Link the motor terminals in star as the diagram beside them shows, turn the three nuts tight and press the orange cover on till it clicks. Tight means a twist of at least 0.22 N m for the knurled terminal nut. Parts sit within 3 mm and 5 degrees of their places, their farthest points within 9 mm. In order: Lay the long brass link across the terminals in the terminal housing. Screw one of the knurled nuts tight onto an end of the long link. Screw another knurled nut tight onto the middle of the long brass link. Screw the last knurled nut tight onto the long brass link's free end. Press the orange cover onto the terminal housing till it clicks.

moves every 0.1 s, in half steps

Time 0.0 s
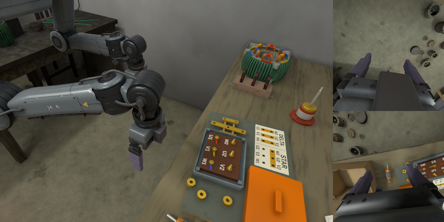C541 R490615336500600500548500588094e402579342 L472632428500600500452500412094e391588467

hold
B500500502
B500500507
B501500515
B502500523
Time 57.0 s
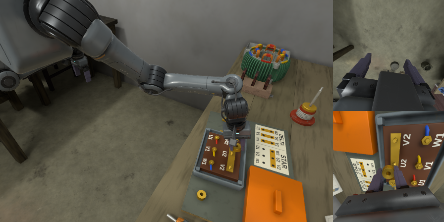C541 R577659378528596499405528510031e490601410 L381664506500600500578500438094e329620433

R498502501483434507500
R498500501483420512500
R494500502481404519500
R494500500482398522500
R496498501487400521500
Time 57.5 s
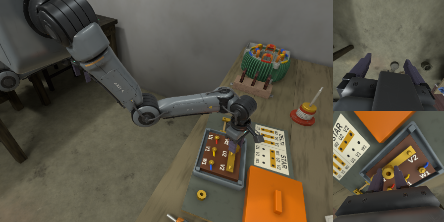C541 R575660378514599499422510438031e484613380 L381664506500600500578500438094e329620433

R496496501493404517500
R496496499496408516500
R499496498498410513500
R502496499498412507500
R502498501501414502500
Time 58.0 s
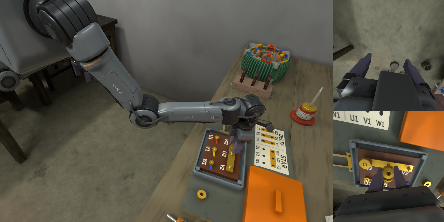C541 R575660378500600499500499400031e484613378 L381664506500600500578500438094e329620433

R500504500502426501500
R502508499502440499500
R501508502500462500500
R501502502500486500500
hold
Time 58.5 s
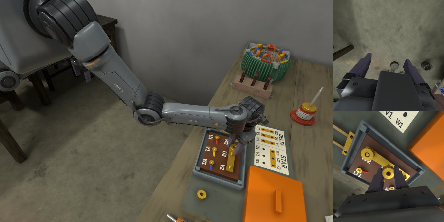C541 R575661378500600500545500411031e488610378 L381664506500600500578500438094e329620433

hold
R499506498500500500490
R499514498
R500518500e507496489
R502520499
R502520499
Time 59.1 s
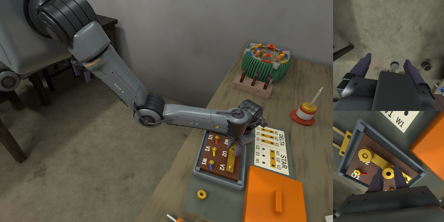C541 R575665378500600499545500411031e489610376 L381664506500600500578500438094e329621433

R500518500500506500500
R500510500500536500500e504496493
R500506500502568499500e499500498
R500508500500592500500
R500508500500606500500
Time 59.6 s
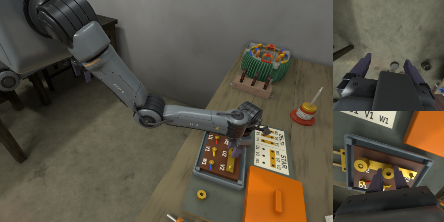C541 R575667378500600499501499400031e488610376 L381664506500600500578500438094e329620433

R500506500499610498500
R500506500499610498500
R500506500499612498500
R500506500499612498500
R502506499499610498500
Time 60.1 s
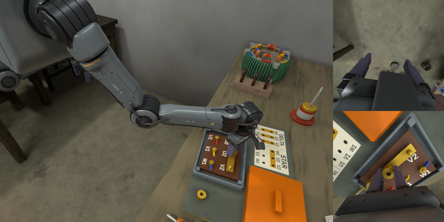C541 R575667378499600500419499441031e485612377 L381664506500600500578500438094e329620433

R502506499499612498500
R502506499499612498500
R502506499499610498500
R502506499499612498500
R502506499498612499500
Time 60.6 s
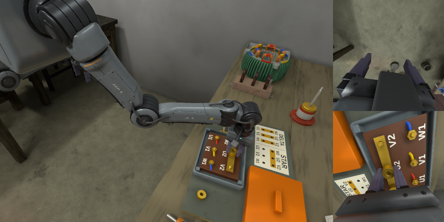C541 R575667378500600500414499551031e485612378 L381664506500600500578500438094e329620433

R502506499498612499500
R502506499499612498500
R502506499499612498500e521488513
R501506498498610499500
R501506498498610499500
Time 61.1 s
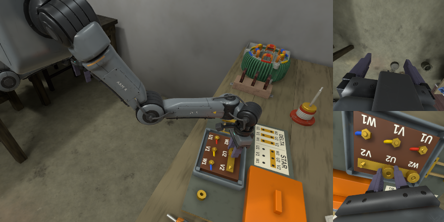C541 R575667378500600500502500600031e489610380 L381664506500600500578500438094e329621433

R501506498498610501500
R501506498498612501500
R501506498498612499500
R499506498498612501500
R499506498498610501500e514484519
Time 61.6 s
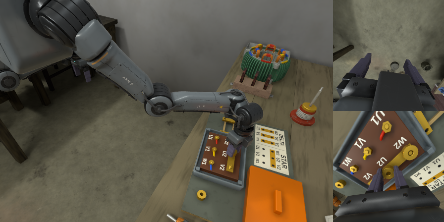C541 R575667378500600500588500548031e496604386 L381664506500600500578500438094e329621433

R499506498498610501500e500498508
R499506498500612500500e499500504
R499506498500612500500e499500504
R499506498498612501500e499502502
R499506498500612500500e498502501
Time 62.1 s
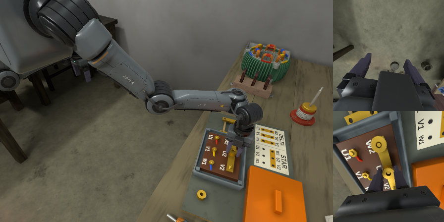C541 R575667378500600500585500447031e496604386 L381664506500600500578500438094e329620433

R499506498500610500500e498502501
R500504500500610500500e499500502
R500504500500610500500e501500502
R500502500500600500500e499500502
R500502500500582500500e498502501
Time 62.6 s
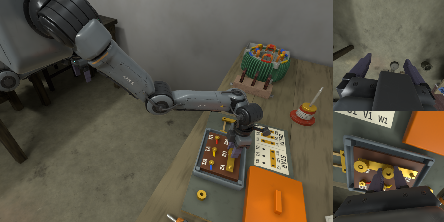C541 R575667378500600500500500400031e496604386 L381664506500600500578500438094e329621433

R500502500500550500500
hold
hold
hold
R500502500500500500510
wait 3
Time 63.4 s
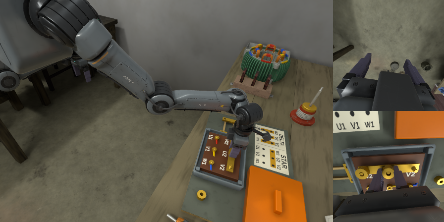C541 R575667378500600500478500402031e496604386 L381664506500600500578500438094e329621433

hold
hold
R501500502500482500500
R500498500500448500500
R500498500500418500500
